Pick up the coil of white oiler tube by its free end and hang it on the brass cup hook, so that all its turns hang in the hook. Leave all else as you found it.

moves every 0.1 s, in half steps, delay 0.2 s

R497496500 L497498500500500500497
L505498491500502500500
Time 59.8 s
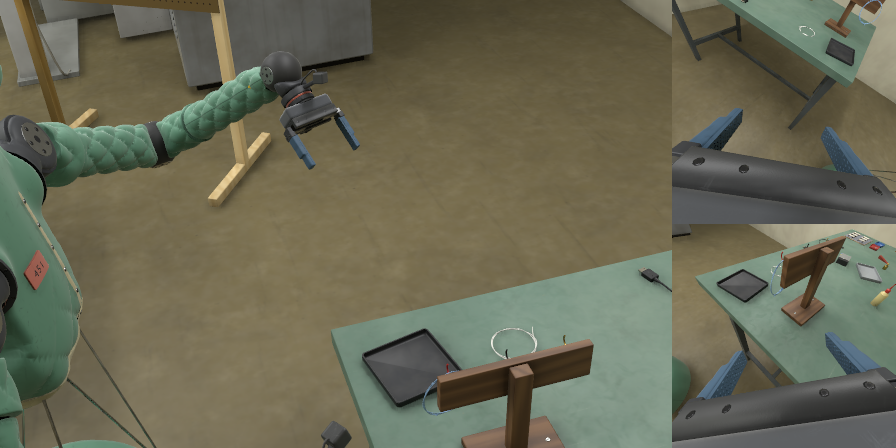C537 R500736424550558565587467462110e387796387 L482742631548561437424493436110e364777717

L516498479501504499493
R499498501 L532500459503508500500
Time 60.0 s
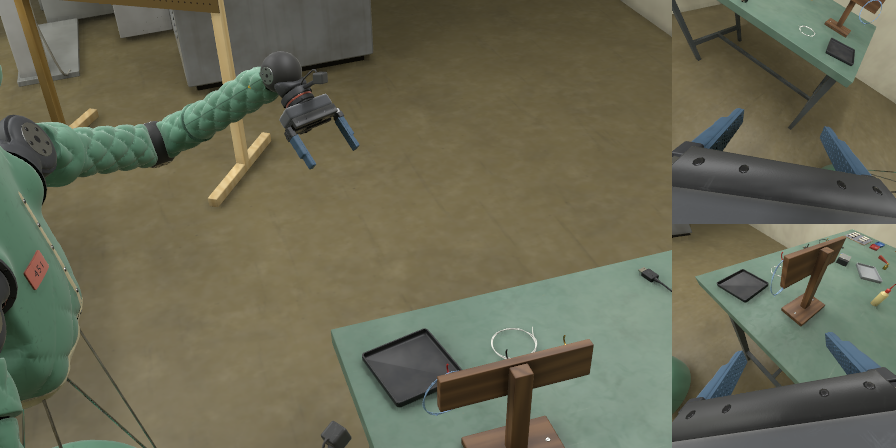C537 R500736424550558565587468462110e387795387 L484742629547561436423493437100e365778717

L548502438504512501492
L560502425506516500500
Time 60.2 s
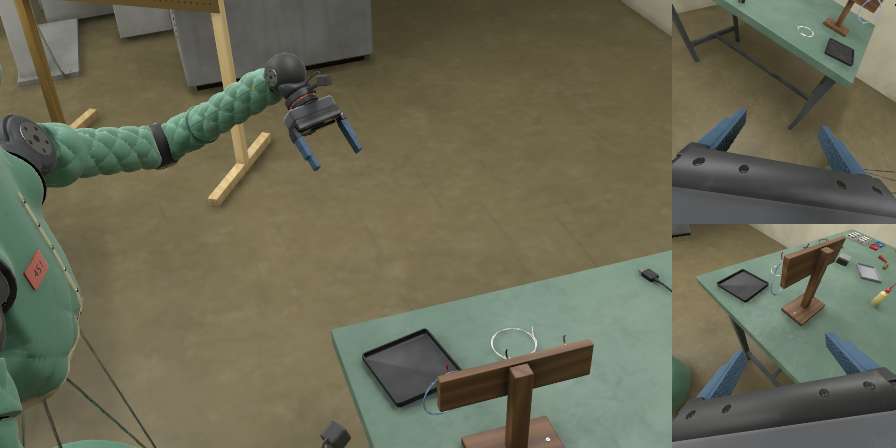C537 R500736424550558565587468462110e387795387 L486742626546562436422494438100e371778714

L560500425506516500493
L560500422504516498500
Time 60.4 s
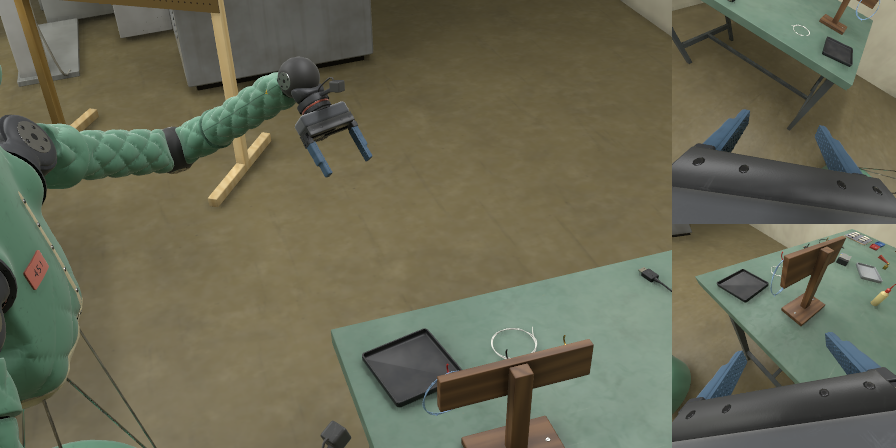C537 R500736424550558565587468462110e387795387 L493743618542563435418495443092e382779708

L562500421504516498492e597506429
L563502419506516500500e596502425
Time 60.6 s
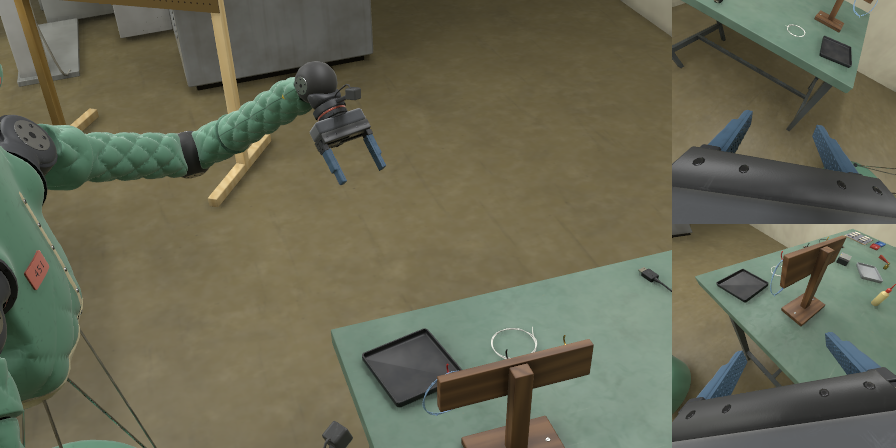C537 R500736424550558565587468462110e387795387 L502744607537565433414496449077e392779702

R499496501 L564502421506516500492e593494425
L562502424506514500500e585490428
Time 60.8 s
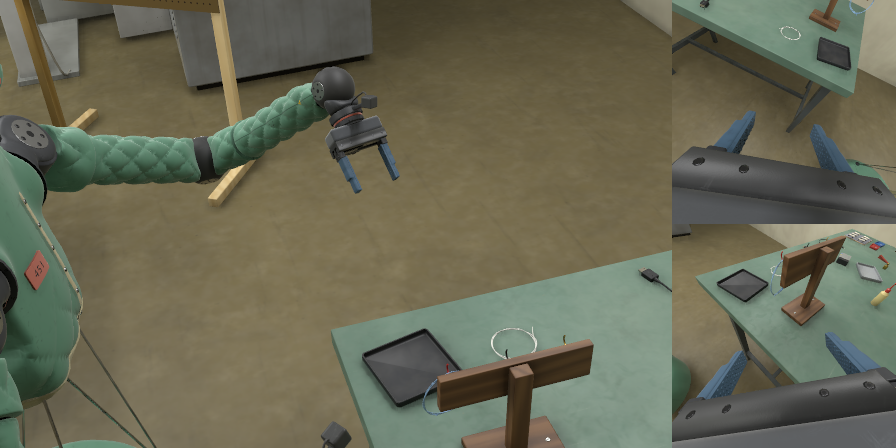C537 R500736423550558565587468462110e386795387 L509744598532566432411497455069e403779694

L562500424506514500493e582488426
L562500424504516498500
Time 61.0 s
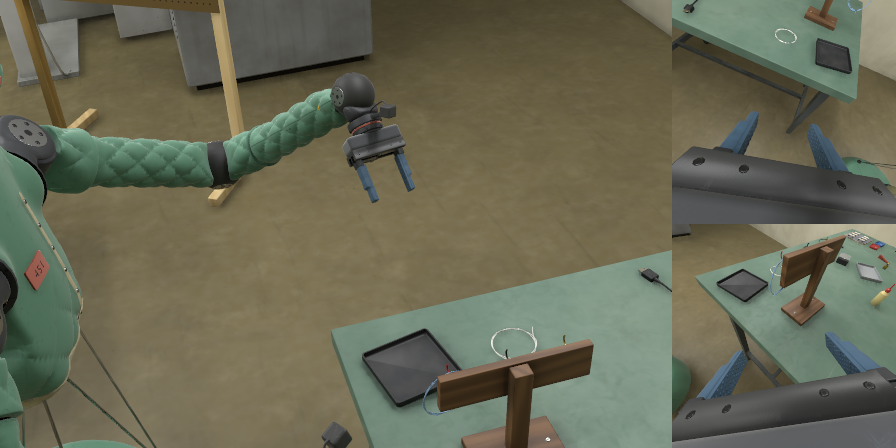C537 R500736423550558565587468462110e387795387 L514745592529567432409497459069e412778687

L562500424504516498492
L562502424506516500500
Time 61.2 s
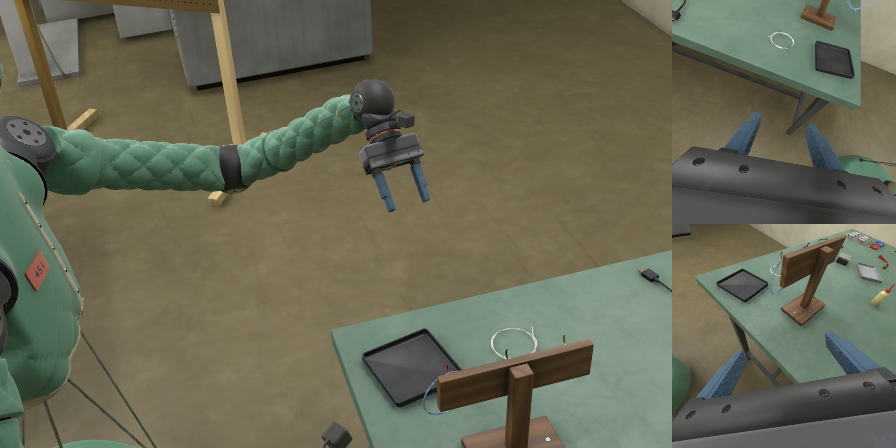C537 R500736423550558565587468462110e387795387 L522745583525568431407498464062e420776679

R497496503 L562500424506514500493
L563500422504516498500
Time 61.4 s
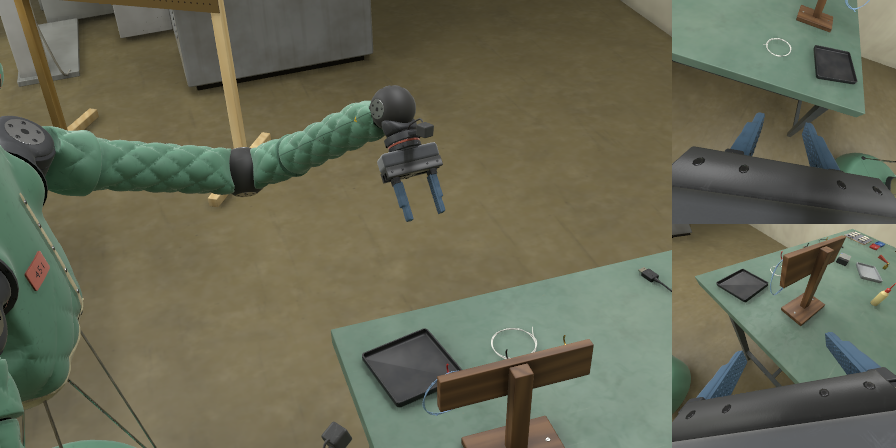C537 R500736423550558565587468462110e387795387 L530746572519570432404499472047e428773671

L560500425504516498492
L562502424506514500500e561466404
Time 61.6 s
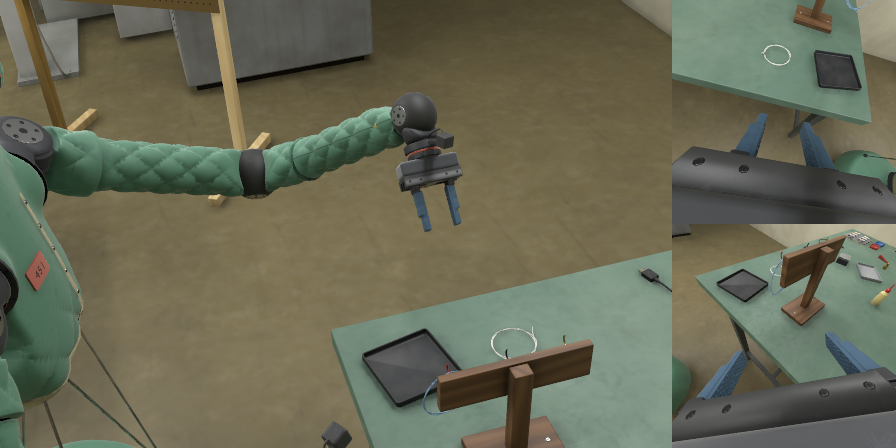C537 R500736424550558565587468462110e387795387 L536746566516571432403499476047e435769663

L562502424506514500493
L562500424504516498500
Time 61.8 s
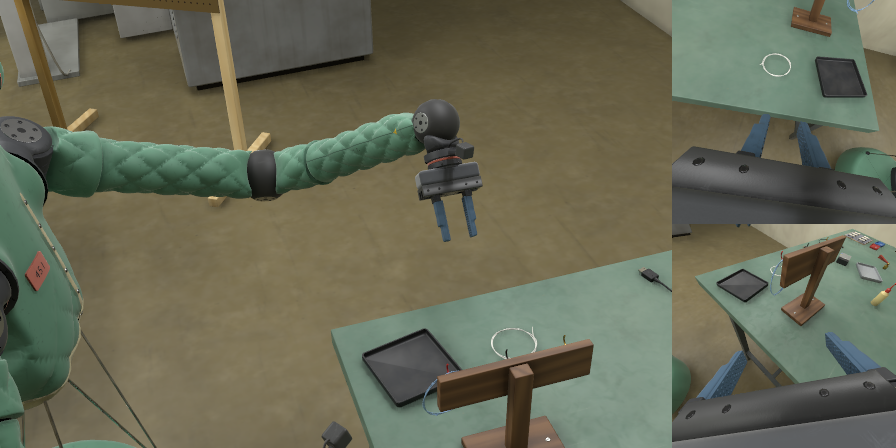C537 R500736424550558565587468462110e387795387 L543746557512573432402499482039e442765653

L563500425504516498492
L562508424504514498500
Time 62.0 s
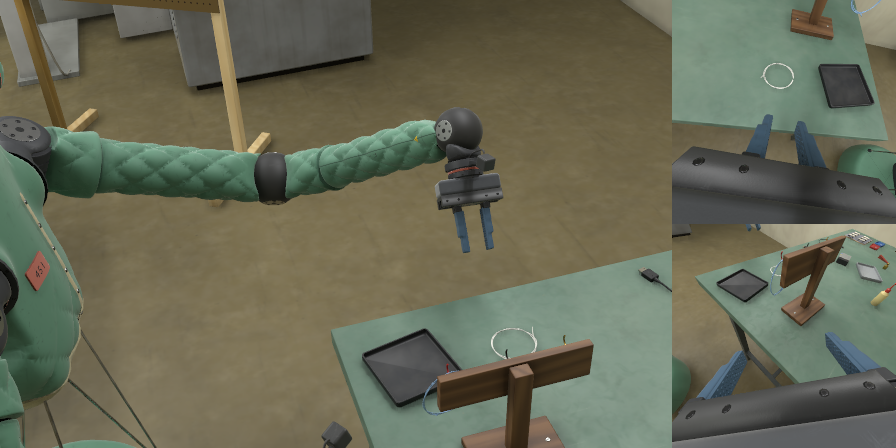C537 R500736424550558565587468462110e387795387 L552747546506574433400500490024e447760644

L556518424506514500500
L548534430506514500500
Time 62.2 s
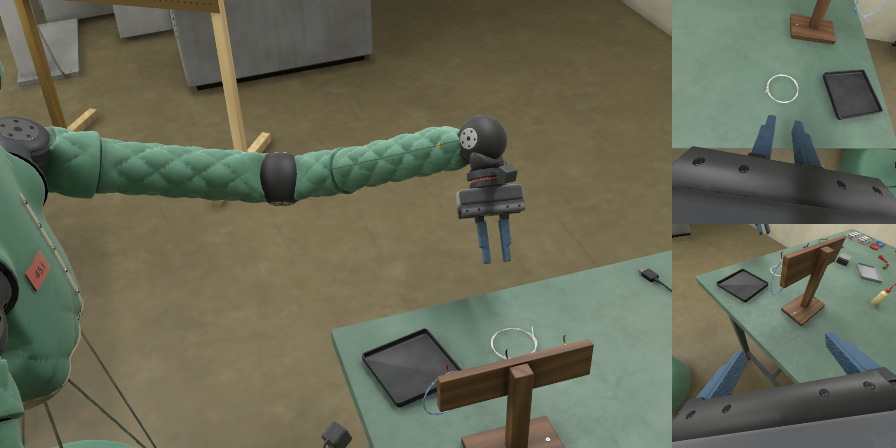C537 R500736424550558565587468462110e387795387 L557748540503575434400500495024e452754633

L535552438504512498500
L523556454503508497500
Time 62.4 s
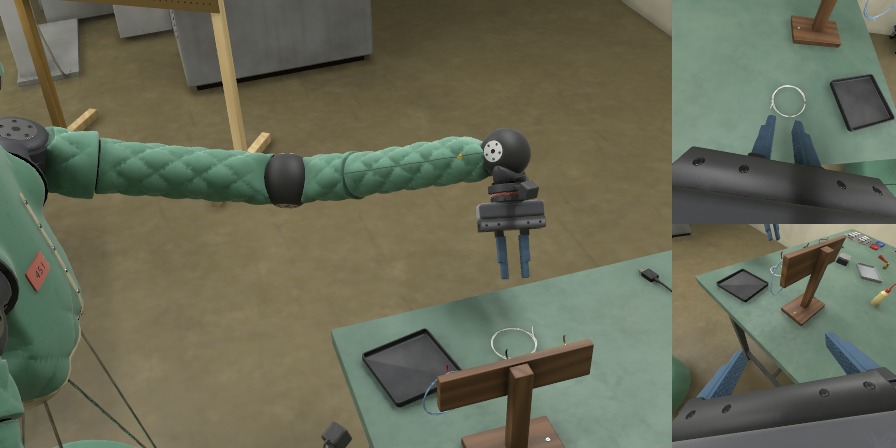C537 R500736423550558565587468462110e387795387 L563752532499577436400499501024e456748623

L513546468503506497500
L505524486
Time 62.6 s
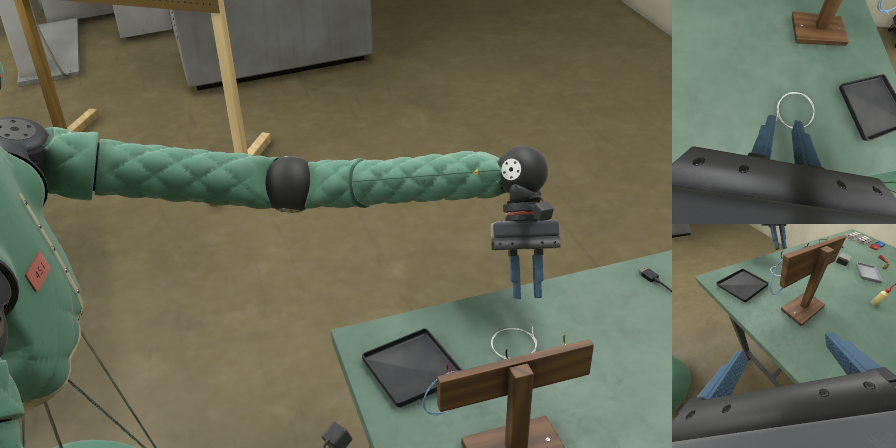C537 R500736424550558565587468462110e387795387 L566758526497577437400499505024e457747616

hold
hold
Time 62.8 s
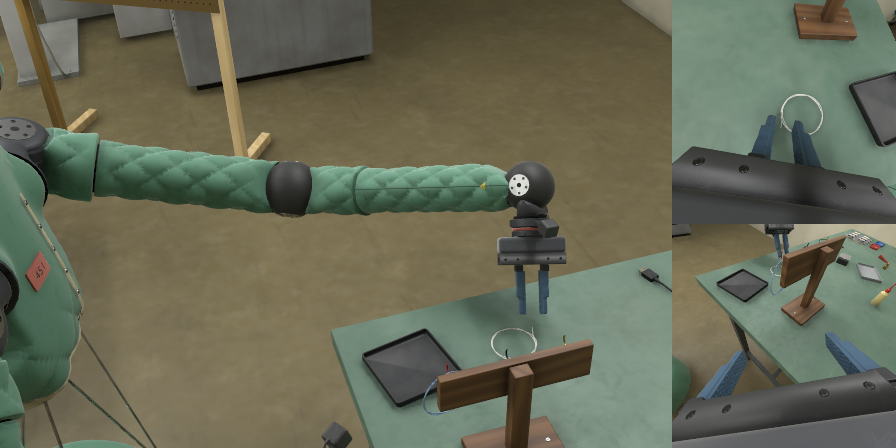C537 R500736424550558565587468462110e387795387 L567762523496578437400500506024e457747613

L497498503500500500500
hold
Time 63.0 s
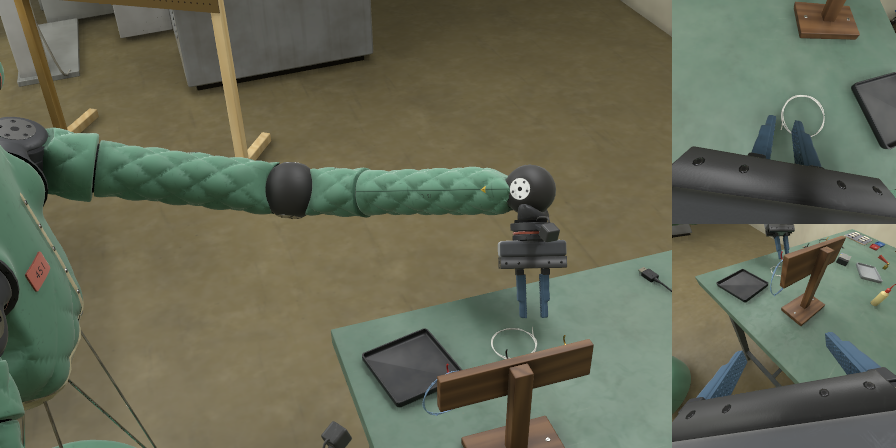C537 R500736424550558565587468462110e387795387 L567762523496578437400500506024e457747613

hold
hold
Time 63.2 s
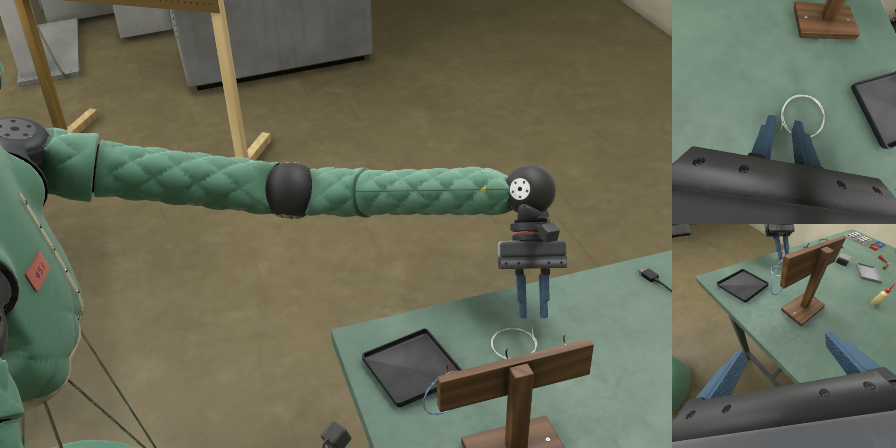C537 R500736423550558565587468462110e387795387 L567762523496578437400500506024e458747613

L497494503
L496492504
L495492506
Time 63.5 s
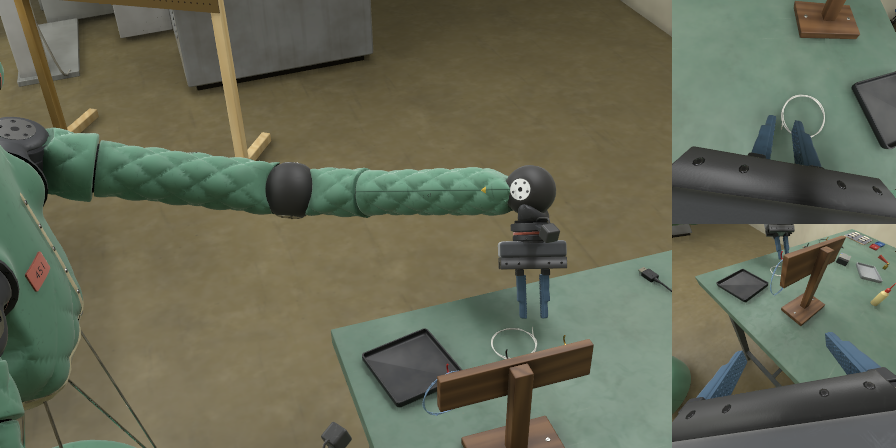C537 R500736424550558565587468462110e387795387 L567762523496578437400500506024e458747613

hold
hold
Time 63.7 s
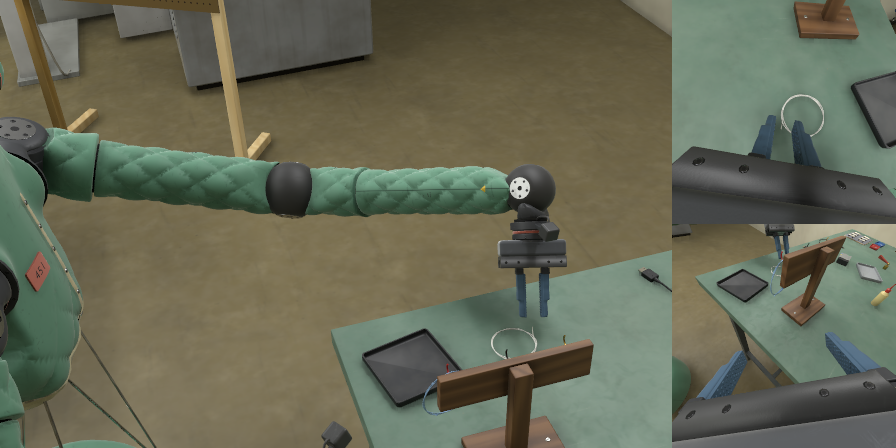C537 R500736424550558565587468462110e387795387 L566761524496578437400500506024e457747614

hold
L497504497500502500496
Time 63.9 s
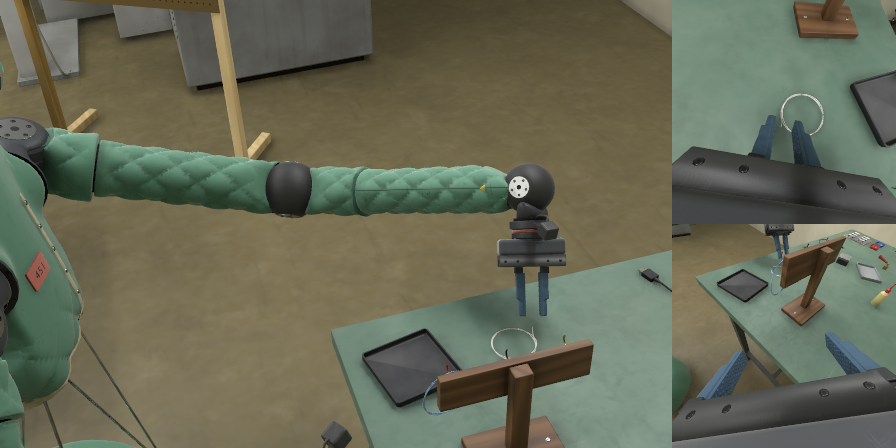C537 R500736424550558565587468462110e387795387 L566761524496578437400500506024e457747614

L497510497500502500490
L497518494
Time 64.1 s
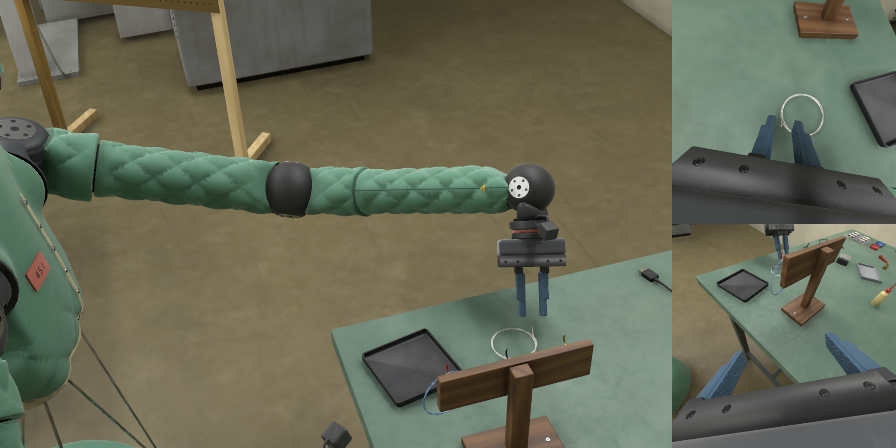C537 R500736424550558565587468462110e387795387 L566762524496578437400500507021e457747613

L497522494499502499500
L497520494e500508467
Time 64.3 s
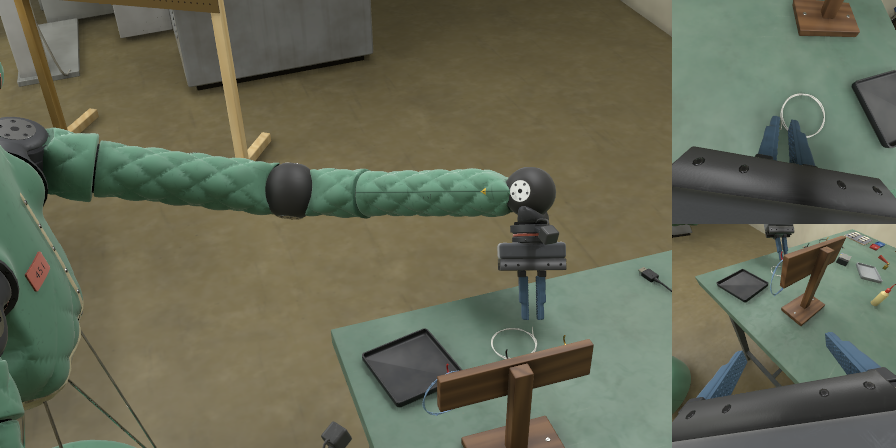C537 R500736424550558565587468462110e387795387 L566764523496578437400500507014e457748613

L497514497
L497506497500500500500
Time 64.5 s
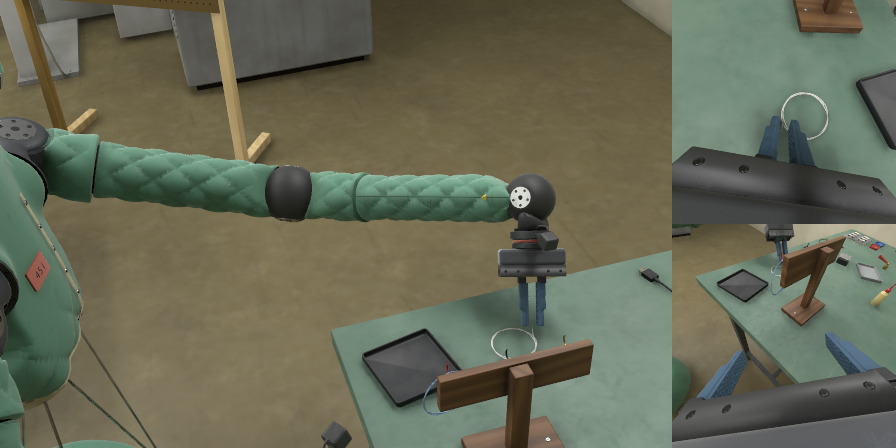C537 R500736424550558565587468462110e387795387 L566767523495578437400500508014e457750612

hold
hold
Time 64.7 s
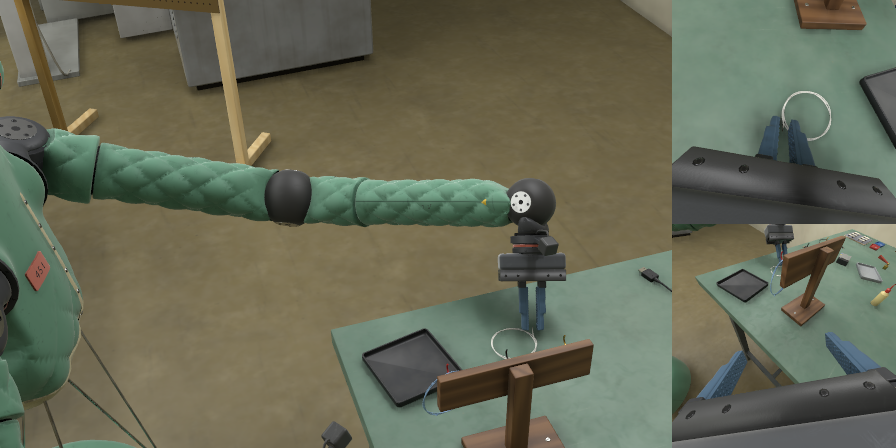C537 R500736424550558565587468462110e387795387 L566768522495578437400500508014e457750611

L496496502500500500486
hold
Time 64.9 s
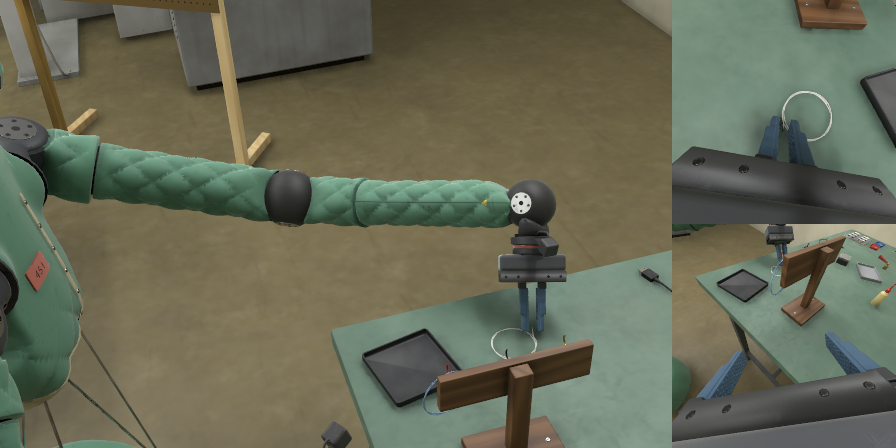C537 R500736424550558565587468462110e387795387 L566768522495578437400500508014e457750611

hold
hold
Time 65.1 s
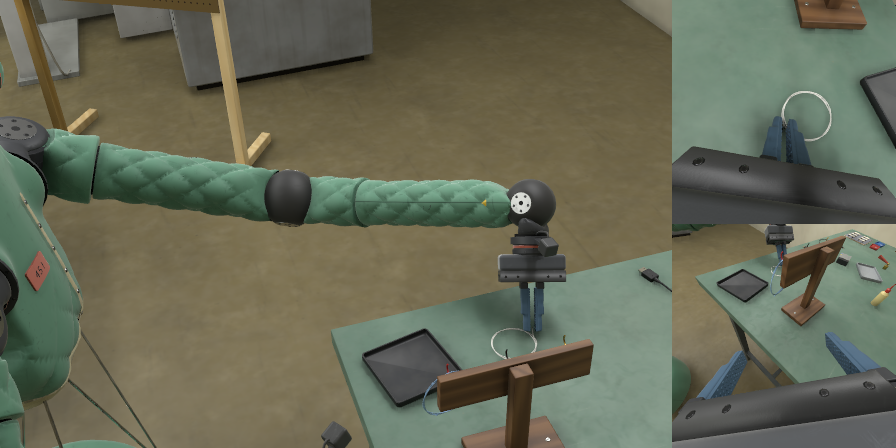C537 R500736424550558565587468462110e387795387 L566768522495578437400500508000e457750611

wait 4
L497496500
hold
L497496500
hold
hold
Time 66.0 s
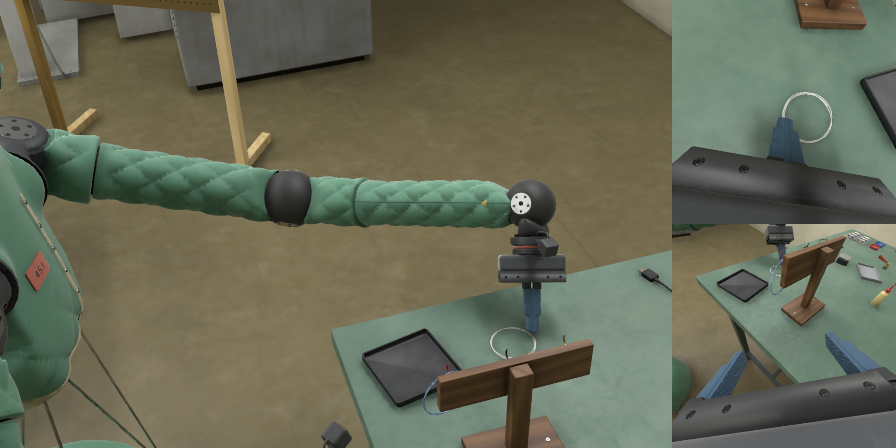C537 R500736424550558565587468462110e387795387 L566768522495578437400500508000e457750611

L497484500500502497500
L496470496501506493500
L497452492501512487500
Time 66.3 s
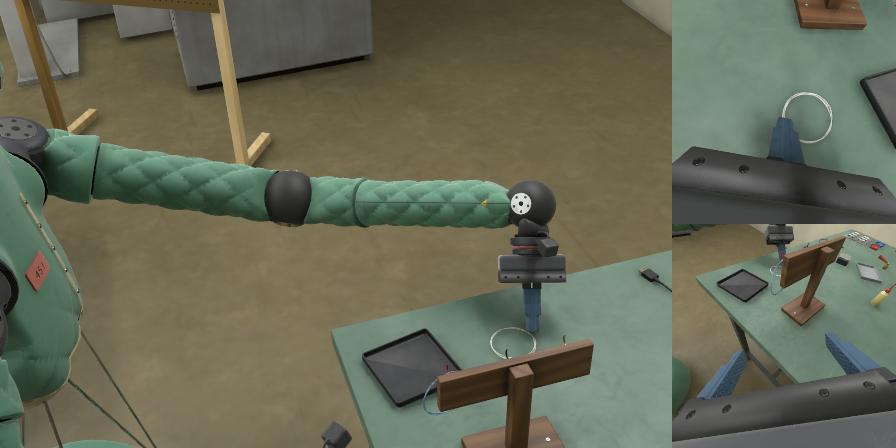C537 R500736424550558565587468462110e387795387 L566767522495578437400501508000e457750611

L498436487499516483500
L497422486499518480500
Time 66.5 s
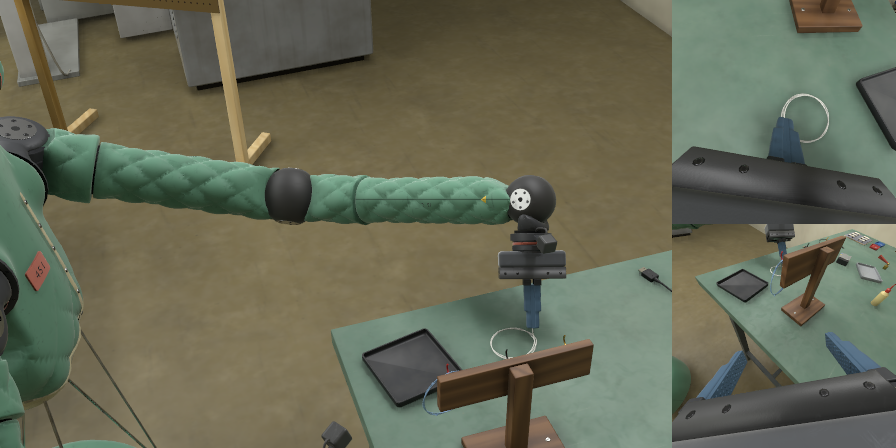C537 R500736424550558565587468462110e387795387 L566763521496578438401505513000e457748611

L496414483502522477500
L498408476502524474500
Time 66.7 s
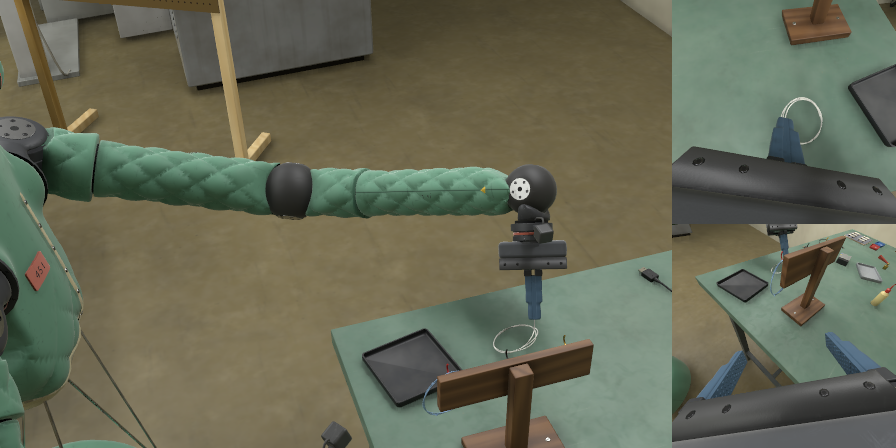C537 R500736424550558565587468462110e387795387 L566755519498578438403512519000e458744610

L496412469502524474500
L495422461500526473500
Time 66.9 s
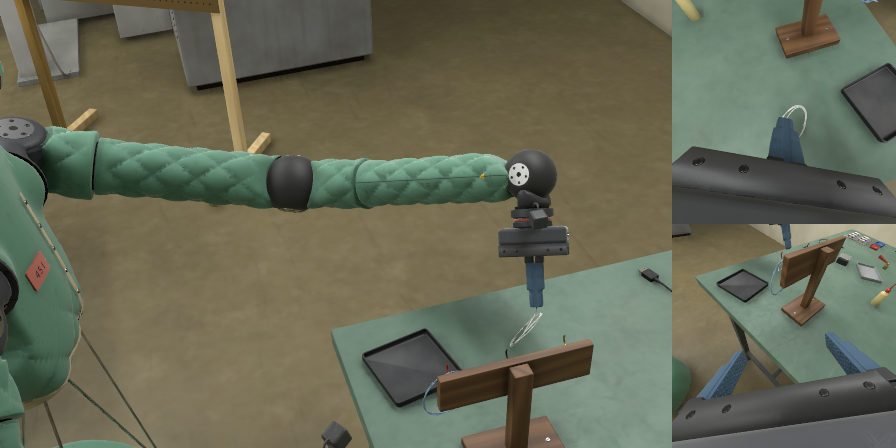C537 R500736424550558565587468462110e387795387 L566745516499579439406521528000e460738609

L495430452500526473500
L495438444502526472500e506456437
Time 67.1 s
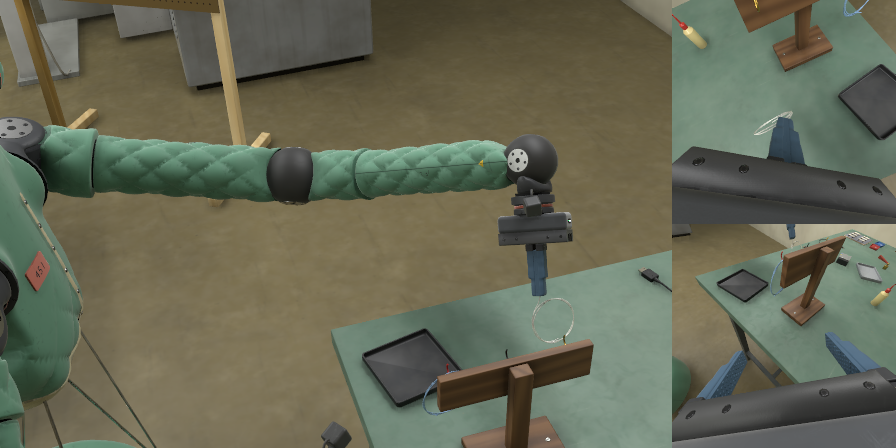C537 R500736424550558565587468462110e387795387 L566737512501579439412530537000e461732607

L496446439502526472500
L494452429502526472500
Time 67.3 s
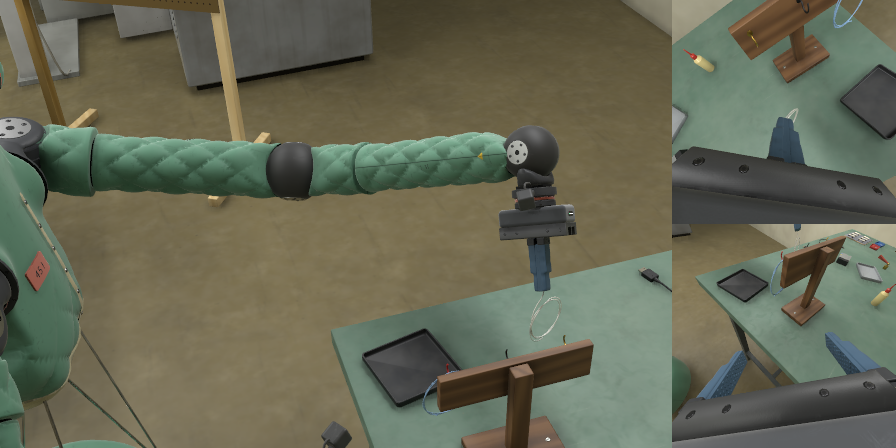C537 R500736424550558565587468462110e387795387 L566731506504579439420539546000e461728602

L494458432500524473500
L493464439500522476500
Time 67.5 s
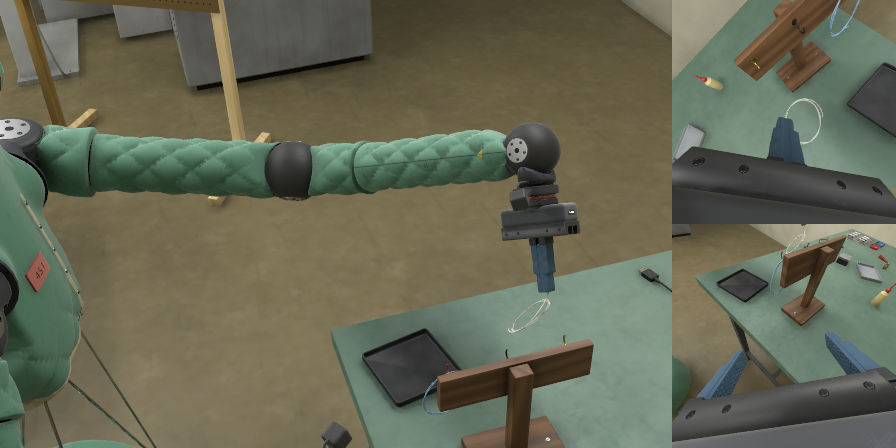C537 R500736424550558565587468462110e387795387 L566726498506579439430546554000e462724596

L493468448500520479500
L494474459499516483500
